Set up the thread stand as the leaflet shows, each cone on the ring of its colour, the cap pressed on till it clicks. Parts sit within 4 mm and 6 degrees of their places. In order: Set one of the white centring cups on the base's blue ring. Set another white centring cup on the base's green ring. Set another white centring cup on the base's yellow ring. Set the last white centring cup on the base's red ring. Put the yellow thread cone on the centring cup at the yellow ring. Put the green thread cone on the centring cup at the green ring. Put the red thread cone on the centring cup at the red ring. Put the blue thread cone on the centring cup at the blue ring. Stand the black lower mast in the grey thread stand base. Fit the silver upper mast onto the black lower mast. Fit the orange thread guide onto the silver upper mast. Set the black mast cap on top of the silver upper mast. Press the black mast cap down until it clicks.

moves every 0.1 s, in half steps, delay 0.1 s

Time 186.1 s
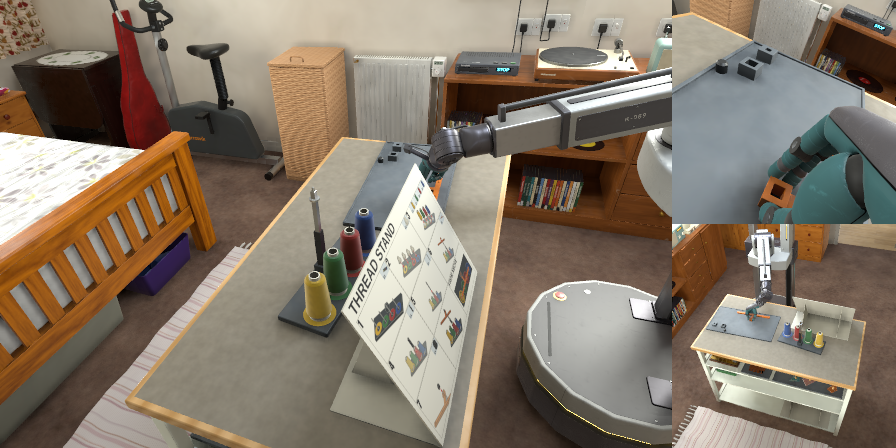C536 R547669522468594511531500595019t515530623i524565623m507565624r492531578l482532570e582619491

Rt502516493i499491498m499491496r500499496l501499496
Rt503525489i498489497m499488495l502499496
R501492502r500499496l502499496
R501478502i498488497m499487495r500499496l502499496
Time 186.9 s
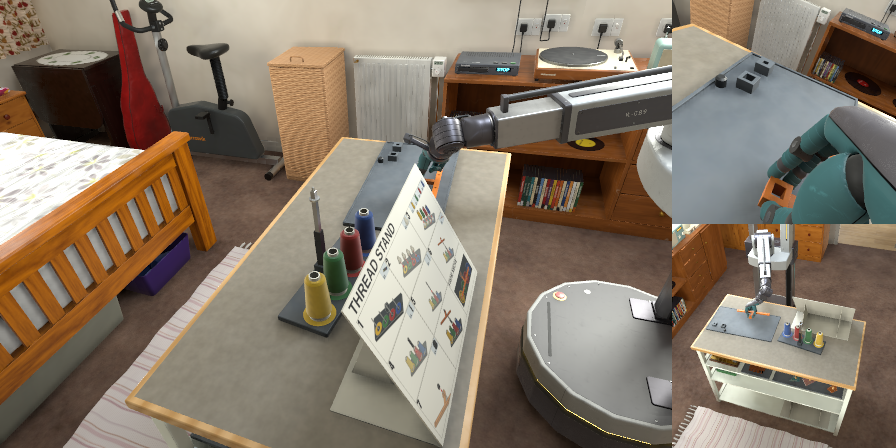C536 R546659522467594511532500595017t515531622i524563623m507563623r492529571l484530561e582611491

R483420505500508500500t503523490i498487496m499487494r500499496l500500498
R477408506499510498500i498488497r500499496
R473404507500512500500r500500496l500501499
R475406507500512500500l500501499
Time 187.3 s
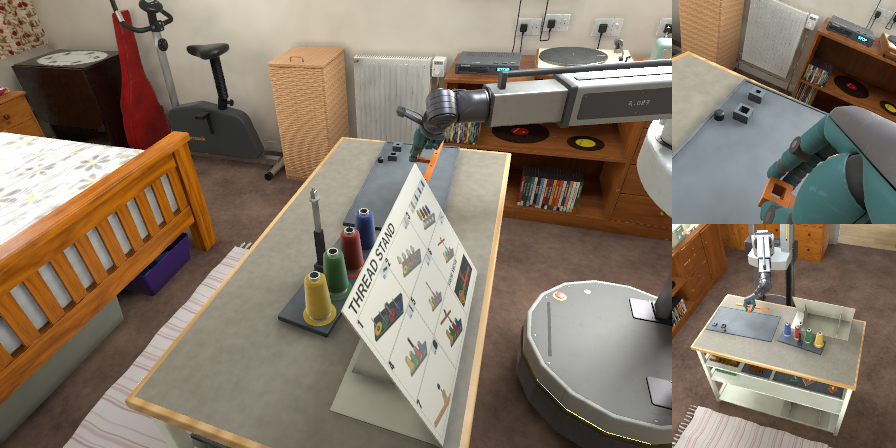C536 R543642523468594513537500593017t515532622i524563623m507563623r492528567l484530559e577599491

R477414506500510500500
R479424506500510500500i498487497r500500497l500501499
R485444504500508500500
R491464505
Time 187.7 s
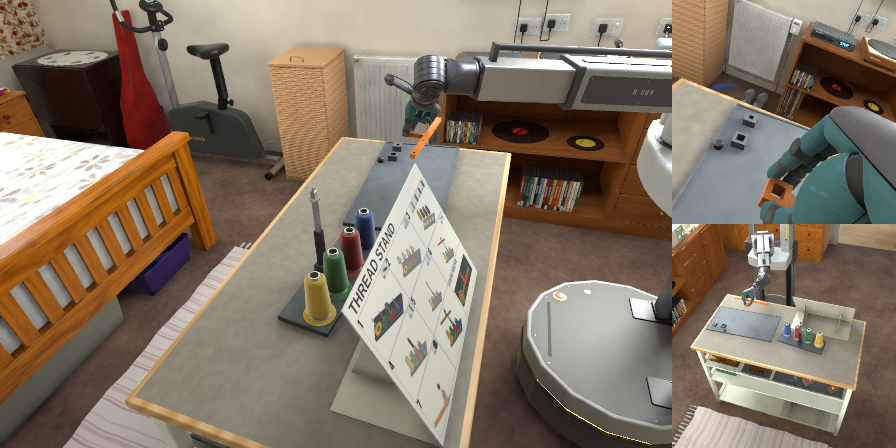C536 R538623524470594515545500589017t515531622i524562623m507563623r492528565l483531556e568580491

R495482504500502500500
hold
hold
hold
hold
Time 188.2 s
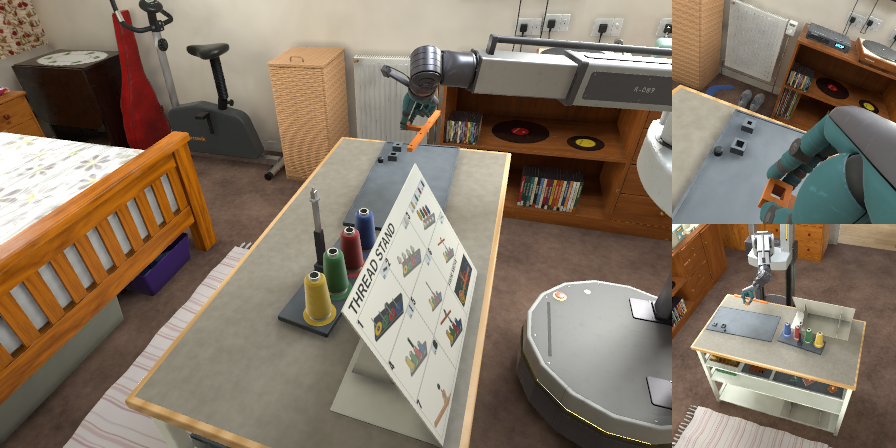C536 R537621524470594516546500589017t515531622i524562623m507563623r492528564l483531556e567578491

hold
B500506500
B501515500
B503526500
B504536500
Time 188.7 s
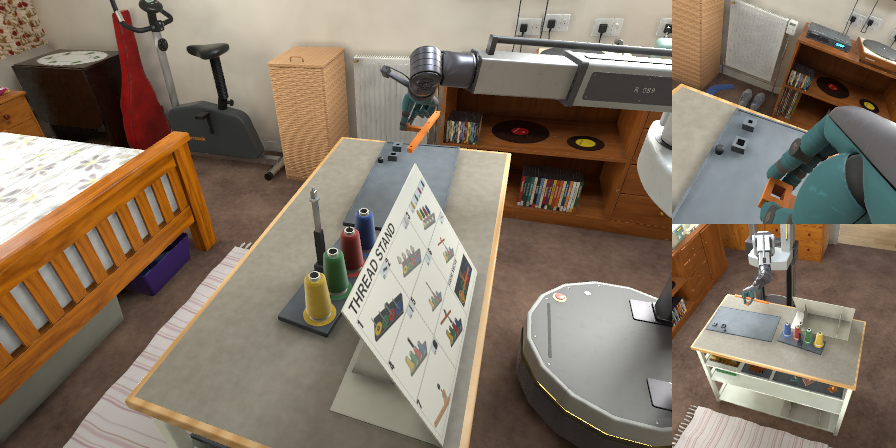C536 R536621522469594516546500589017t515531622i524562623m507563623r492528564l483531556e566578488

Rt503520493i498491498m499490496r499501498 B505545500
Rt502517494i498493498m499491497 B505552499
B506558499
Rr500500499 B507563499
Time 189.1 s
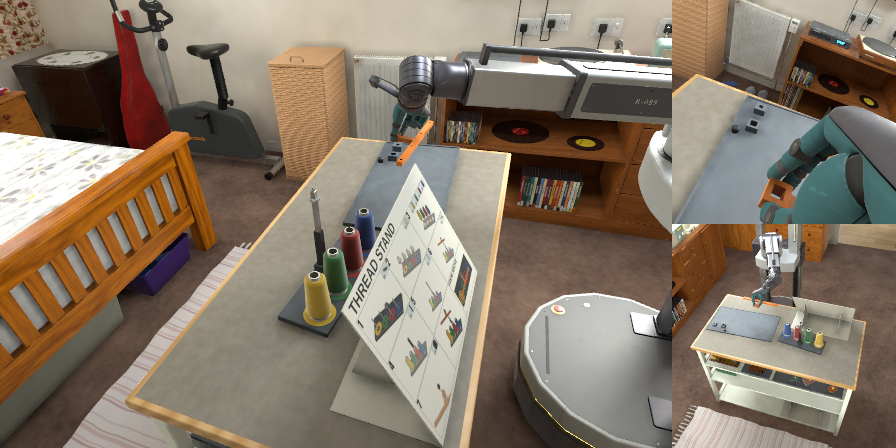C536 R528621505470594516546500589017t515531622i524562623m507563623r492529564l483531556e558578472

B507565500
B506565500
B506565499
B506562499
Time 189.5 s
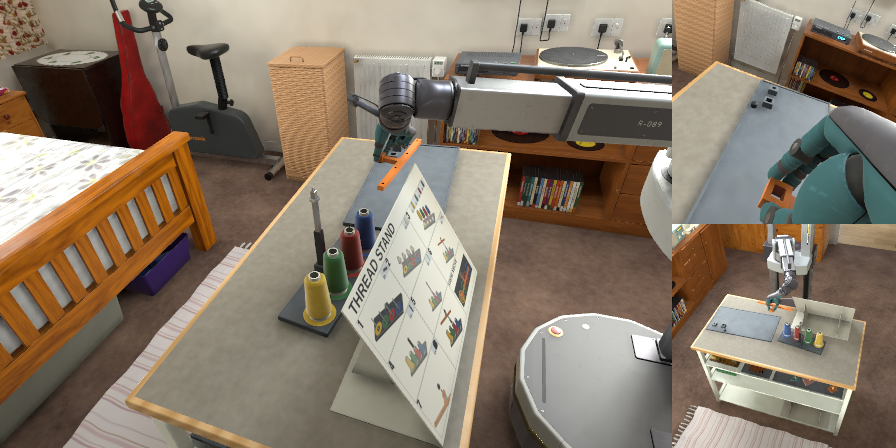C536 R514621476470594516546500589017t515530622i523562623m506562623r492529564l483531556e542578440

B506557500
B506550500
B505542500
B503533499
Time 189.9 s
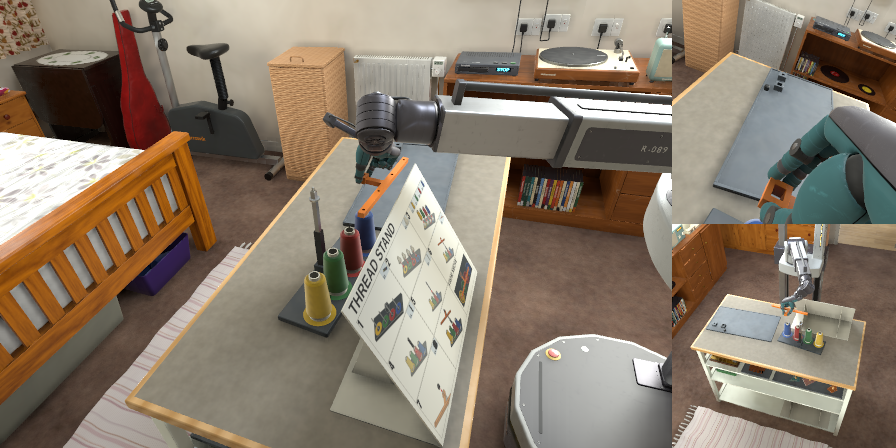C536 R503621455470594516546500589017t515530622i523562623m506562623r492529564l483531556e532578421

B502523499
B501512500
hold
hold
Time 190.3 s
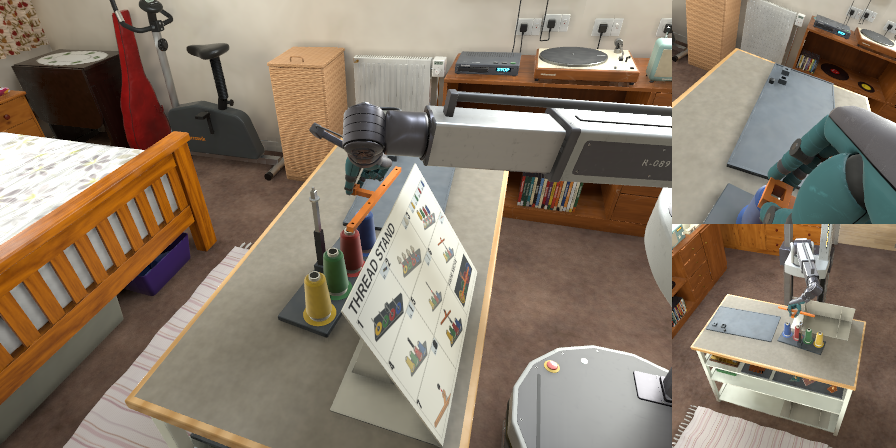C536 R499621448470594516546500589017t515530622i523562623m506562623r492529564l483531556e530578415

hold
hold
R487484489
R473468478499502498500
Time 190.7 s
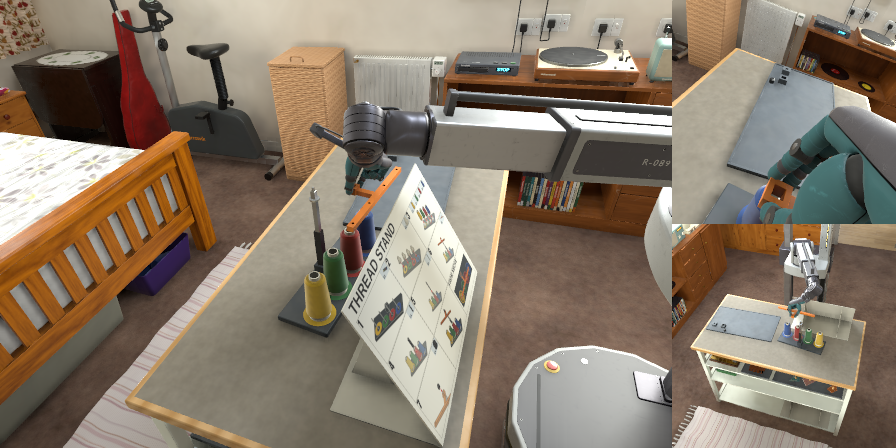C536 R499621448470594516546500589017t515530622i523562623m506563623r492529564l483531556e529577414

R462454467
R456446460501502496500
R456448462501502496500t502519493m499491496
R462456467499502498500t503521492i499491498m499490495
